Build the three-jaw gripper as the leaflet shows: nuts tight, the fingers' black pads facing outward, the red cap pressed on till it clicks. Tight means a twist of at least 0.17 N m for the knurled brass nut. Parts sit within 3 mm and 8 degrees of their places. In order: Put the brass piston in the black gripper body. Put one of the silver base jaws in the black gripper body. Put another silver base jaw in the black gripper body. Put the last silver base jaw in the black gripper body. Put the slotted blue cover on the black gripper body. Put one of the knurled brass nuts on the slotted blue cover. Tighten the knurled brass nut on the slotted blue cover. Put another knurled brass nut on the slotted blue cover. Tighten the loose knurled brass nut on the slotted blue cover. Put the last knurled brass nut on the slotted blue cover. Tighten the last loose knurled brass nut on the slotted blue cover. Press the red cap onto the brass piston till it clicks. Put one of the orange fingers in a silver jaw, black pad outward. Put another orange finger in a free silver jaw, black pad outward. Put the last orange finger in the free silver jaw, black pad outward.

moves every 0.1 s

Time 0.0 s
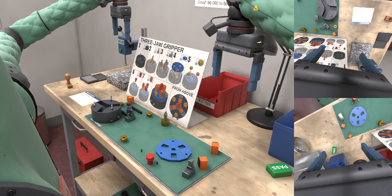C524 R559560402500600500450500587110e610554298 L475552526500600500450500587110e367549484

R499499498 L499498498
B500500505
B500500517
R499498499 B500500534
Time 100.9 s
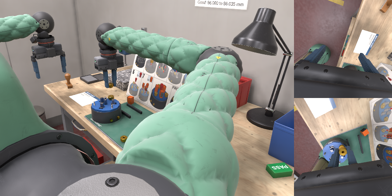C524 R464599494500600500586500552023e549549399 L399589506500600501575499566105e294547435

R494497491500460500500
R494498491500460500500
R494497491500459500500
R494497491500460501500
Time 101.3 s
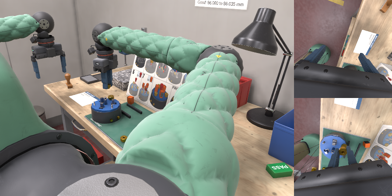C524 R461598491500600500536500593023e549548399 L399589506500600501575499566105e294547435

R494497492500461501500
R494498492500461500500
R494498492500460500500
R493497491500459500500
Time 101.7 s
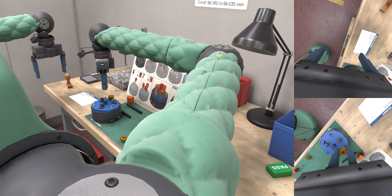C524 R458598488500600500480500598023e549548399 L399589506500600501575499566105e294547435

R494497491500460500500
R494498491500460500500e493507503
R494498491500461500500
R493498491500460500500
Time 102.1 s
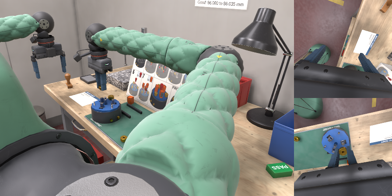C524 R456598485500600500430500571023e549548399 L399589506500600501575499566105e294547435

R493498491500459500500
R492499490500460500500
R492499490500460500500
R492500490500460500500
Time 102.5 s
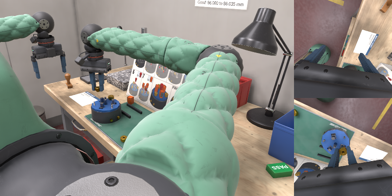C524 R452598482500600500402500521023e549548399 L399589506500600500575499566105e294547435

R493501490499461500500
R493503489499462500500
R493505490500464501500
R494508492500470501500
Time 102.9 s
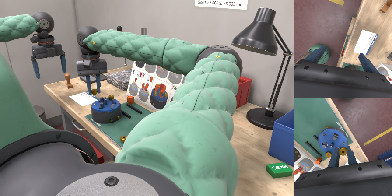C524 R449600478500600499406500466023e549549399 L399589506500600501575499566105e294547435

R497511496500479500500
R499512498500488500500
R500511498
hold
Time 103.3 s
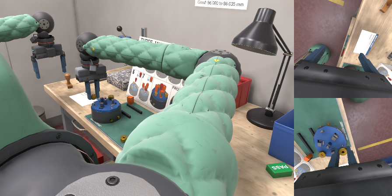C524 R448605478500600499415499448023e548552399 L399589506500600501575499566105e294547435

R500501498
hold
hold
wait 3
R501499498501500500500
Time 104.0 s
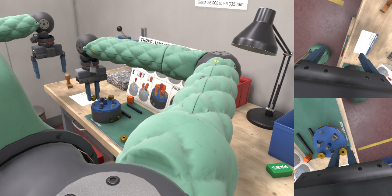C524 R448606478500600499415500448023e548552399 L399589506500600501575499566105e294547435

R501500498
R501501498501500500500
R501501498
R500502498
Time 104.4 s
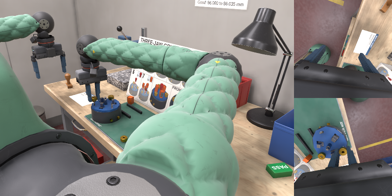C524 R449607477500600500415500448023e549552399 L399589506500600501575499566105e294547435

R500502499
R500502499
R500502498
R500503498
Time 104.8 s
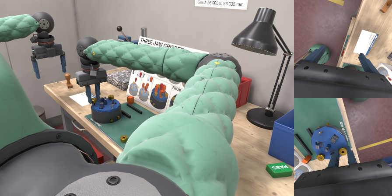C524 R449609477500600500415500448023e549553399 L399589506500600501575499566105e294547435

R500503499
R500502499
hold
R501499498
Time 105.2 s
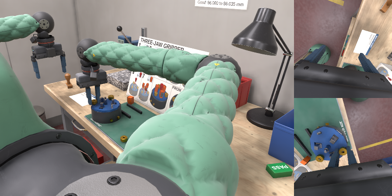C524 R449610477500600500415500448023e549554399 L399589506500600501575499566105e294547435

hold
hold
R501498498500523500500e493506503
R501498498500545499500
R500498499500555499500
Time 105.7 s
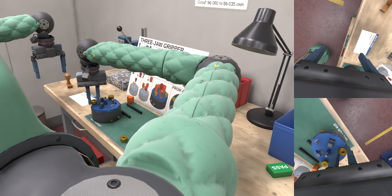C524 R449610477500600500401500486022e549555399 L399589506500600501575499566105e294548435

R501499499500556500500e492509503
R501499499501556499500
R501499499501558499500
R501499499500558499500
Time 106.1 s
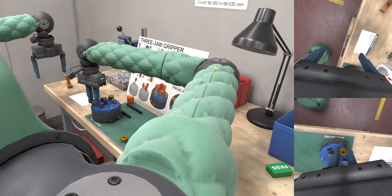C524 R448610477501600500422501563022e549556399 L399589506500600501575499566105e294547435

R501499499500556499500
R501499498500556499500
R501499498500557499500e493510502
R501499498500556499500
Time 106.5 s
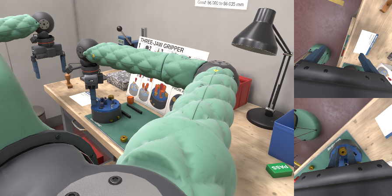C524 R448610477500600499491501600022e548558399 L399589506500600500575499566105e294547435

R501499498500557499500
R501499498500558499500
R501499498500557499500
R501499498499557500500
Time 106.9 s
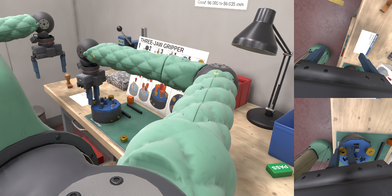C524 R448610478500600499567501574022e548560399 L399589506500600501575499566105e294547435

R501499498499557500500e491511503
R501499498499556499500
R501499498500557500500
R501499498500558500500
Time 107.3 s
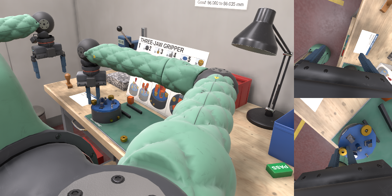C524 R449610478499600500599501512022e548563399 L399589506500600501575499566105e294547435

R501499498499556500500e492512502
R500499498499557500500
R500499498500557500500
R500499498500557500500
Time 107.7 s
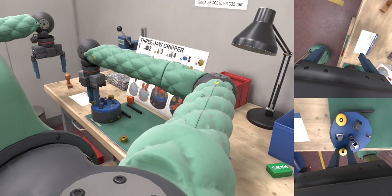C524 R449610478499600500570501429022e548566398 L399589506500600501575499566105e294547435

R500499498499556500500
R500499498500557500500e492514501
R500499498500557500515
R500499498500543500509
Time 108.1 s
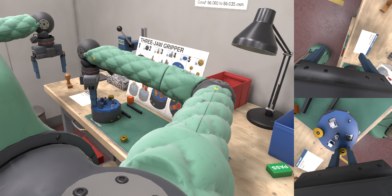C524 R449610477499600501498501400022e547571398 L399589506500600501575499566105e294547435

R500499498500520500500
R500499498500505500500
hold
R500498499
hold
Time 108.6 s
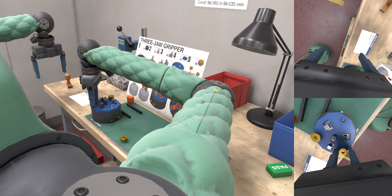C524 R449611477500600501489501401031e547572398 L399589506500600501575499566105e294547435

R500498499500486500500
R500498498500464500500
R500498498500448500500
R500497498500442500500
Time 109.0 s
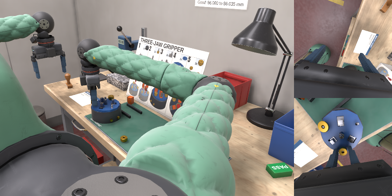C524 R449610477499600500541500409031e548569398 L399589506500600501575499566105e294547435

R500498498500442500500
R500498498500442500500e494496503
R501498499500442500500
R500498499500443500500
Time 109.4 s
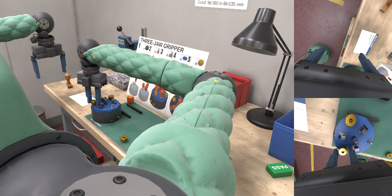C524 R449610477500600499595500468031e548565399 L399589506500600501575499566105e294547435

R500498499500442501500
R500498498500442501500
R501497498500442500500
R501497498500442500500
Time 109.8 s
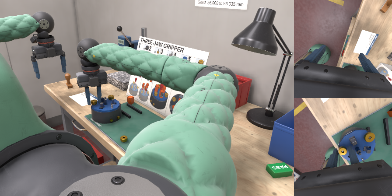C524 R449610477500600499587500549031e548561399 L399589506500600501575499566105e294547435

R500498498500443501500e493501503
R500499499500443501500
R500499499500441500500
R500498498500443500500
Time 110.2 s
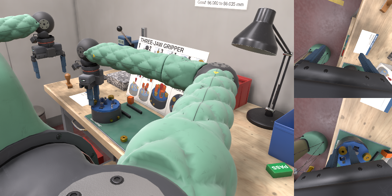C524 R449610477501600499523501597031e548560399 L399589506500600501575499566105e294547435

R500498498500442500500
R501498499500443501500
R501498499500442501500
R500498498500443500500
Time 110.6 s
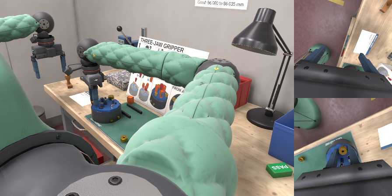C524 R449610477501600499445501583031e548557399 L399589506500600501575499566105e294547435

R500498498500442500500e493500503
R500498498500442500500
R500499499500442501500
R500498499500443500500
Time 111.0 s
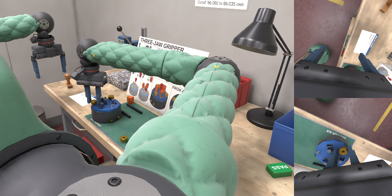C524 R449610477500600500401500515031e549555399 L399589506500600501575499566105e294547435

R501498499500442500500
R500498498500443500469
R500498498500457500500
R500498498500479500500
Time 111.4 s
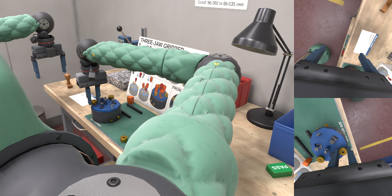C524 R449610477501600500414501449024e549554399 L399589506500600501575499566105e294547435

hold
hold
hold
R501498499500523500500e494507502
R501498499500546500500
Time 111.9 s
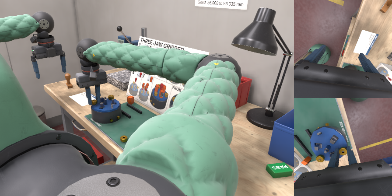C524 R449610477501600500410500457024e549554399 L399589506500600501575499566105e294547435

R501498499500557500500
R501498499501557500500
R501498499501558500500e494509502
R501498499500558500500
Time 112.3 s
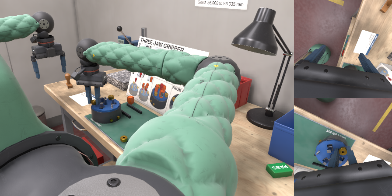C524 R449610477501600500403501525024e549556399 L399589506500600501575499566105e294547435

R501498499500558500500
R501498499500557499500
R501498499500559499500
R501498498500559499500e493509502
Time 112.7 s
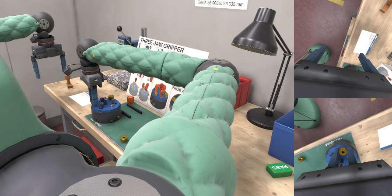C524 R448610477500600499462501593024e548557399 L399589506500600501575499566105e294547435

R501498498500557499500
R502498498500557499500
R501498498500557500500
R501498498500558500500
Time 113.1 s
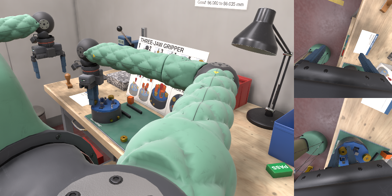C524 R448610477500600499531501595024e548560399 L399589506500600500575499566105e294547435

R501498498500557499500
R501498498500557499500e491510503
R501498498500558500500
R501498498500558500500
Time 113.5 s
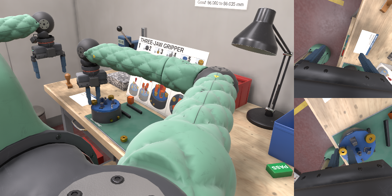C524 R449610478499600500595501532024e548563399 L399589506500600501575499566105e294547435

R501498498500557500500
R501499498500558500500
R501499498499556500500
R501499498499557500500e490512503
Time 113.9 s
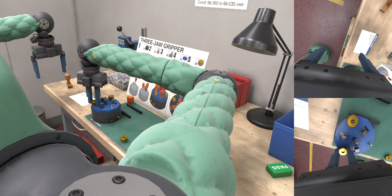C524 R449610478499600500589501454024e548565399 L399589506500600501575499566105e294547435

R500499498500558500500
R500499498500558499500
R500499498500557500500
R500499498500556500515
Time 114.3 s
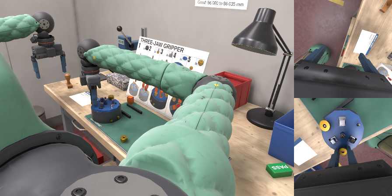C524 R449610477499600501526501404024e548569398 L399589506500600501575499566105e294547435

R500499498500542500508
R500499498500521500500
hold
hold
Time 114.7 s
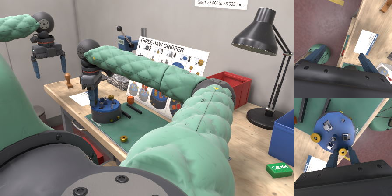C524 R449611477500600501488501401032e547570398 L399589506500600501575499566105e294547435

R500497499500485500500e492503503
R500497499500463500500
R500498498500448500500
R500498498500443500500
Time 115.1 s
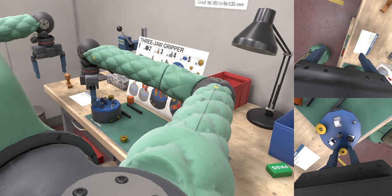C524 R449610477499600500531500405032e547569398 L399589506500600501575499566105e294547435

R500499498500442500500
R500499498500442500500
R501498499500442500500
R501498499500443501500
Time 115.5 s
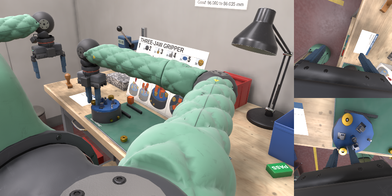C524 R449610477500600500591500459032e548564399 L399589506500600501575499566105e294547435

R500498498500442501500
R500498498500443500500e493499503
R500498499500442500500
R500499499500443501500
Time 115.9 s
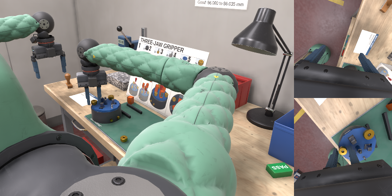C524 R449610477500600499592500539032e548562399 L399589506500600501575499566105e294547435

R501498499500442501500
R501498498500443500500
R500498498500443500500
R500498498500442500500
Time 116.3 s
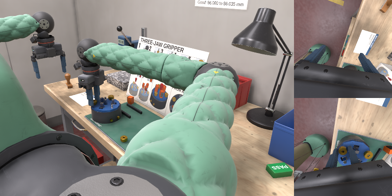C524 R449610477501600499533501594032e548559399 L399589506500600501575499566105e294547435

R500498498500443501500
R500498499500442501500
R500499499500442501500e494503502
R500498498500442500500
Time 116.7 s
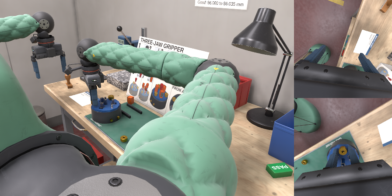C524 R449610478501600499453501588032e548557399 L399589506500600501575499566105e294547435

R500499498500443500500
R500498499500443500500
R500498499500443500500
R501498498500442500500
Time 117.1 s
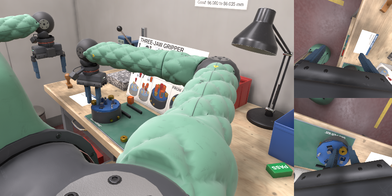C524 R449610478501600500403501525032e548555399 L399589506500600500575499566105e294547435

R501498498500443501500
R500498499500443501468e495503502
R500498499500457500500
R500499498500478500500
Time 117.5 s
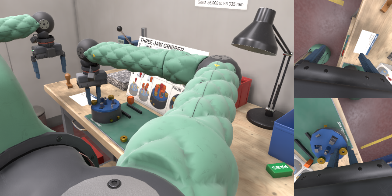C524 R449610477500600500412500452024e549555399 L399589506500600501575499566105e294548435

hold
hold
hold
R501498499500523500500
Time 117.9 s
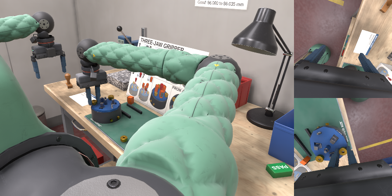C524 R449610477500600500414500450023e549554399 L399589506500600501575499566105e294548435

R501498499500546500500
R501498499500556499500
R501498499500558499500e493508502
R501498499501557499500
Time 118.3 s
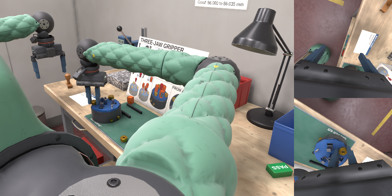C524 R449610477500600499403501525023e549555399 L399589506500600500575499566105e294547435

R501498499501558499500
R501498499500558499500
R501498498500558500500
R501498498500559499500
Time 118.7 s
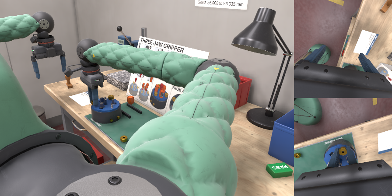C524 R449610477500600499453501588023e548557399 L399589506500600500575499566105e294547435

R501498498500558499500e493510502
R501498498500556499500
R501498498500557500500
R501498498500558500500
